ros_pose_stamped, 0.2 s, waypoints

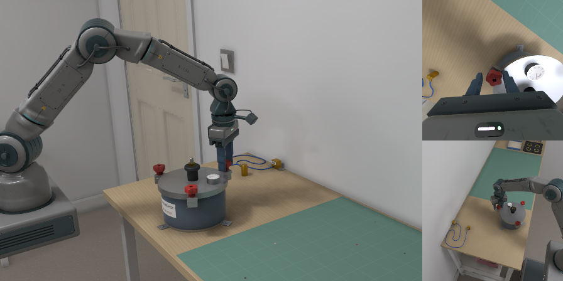R 582 -241 137, 0 1 -100, -82 -58 0, 45. Camera -119 -1379 645, 48 82 -31, 86 -51 -5
pose: {position: {x: 0.5819, y: -0.2411, z: 0.1369}, orientation: {x: -0.888, y: 0.459, z: 0.001, w: 0.003}}
gripper: {position: 0.0455}

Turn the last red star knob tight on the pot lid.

pose: {position: {x: 0.5809, y: -0.2412, z: 0.1374}, orientation: {x: -0.889, y: 0.458, z: 0.001, w: 0.005}}
